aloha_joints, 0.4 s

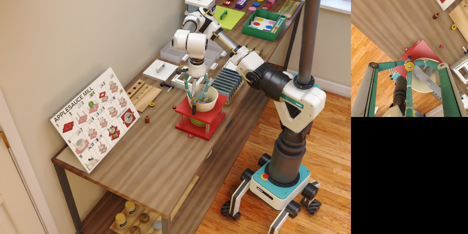R joints 10 114 31 113 -58 101 0, 413 -327 1002, 0 0 -100, -83 -55 0, 32, tips 0 -23 199, 20 12 200, -19 11 199. Torso joints 156. Base. Camera 1375 553 2119, -50 -53 -69, -73 69 0
[0.177, 1.992, 0.542, 1.966, -1.012, 1.771, 0.007, 0.18, 0.000, -0.023, 0.199, 0.020, 0.012, 0.200, -0.019, 0.011, 0.199, 0.156, 0.000, 0.000, 0.000]

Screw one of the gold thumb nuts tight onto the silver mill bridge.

[0.074, 1.942, 0.687, 1.961, -1.043, 1.829, -1.054, 0.18, 0.000, -0.022, 0.199, 0.020, 0.012, 0.200, -0.019, 0.012, 0.199, 0.155, 0.000, 0.000, 0.000]
